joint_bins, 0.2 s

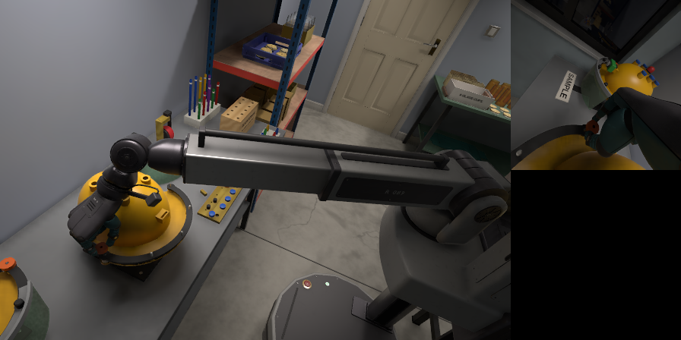R joints -26 90 271 26 -66 -50, 745 434 202, -1 -4 -100, 33 94 -4, 3, tips 16 31 122, 16 65 123, 7 33 70, -8 29 65, -17 31 57. Torso joints 689. Base. Camera 395 671 782, 18 -74 -65, -91 -38 18

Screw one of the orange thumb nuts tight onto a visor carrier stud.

128 128 127 128 128 128 0 128 128 128 128 128 128 128 128 128 128 128 128 128 128 128 128 128 128 128
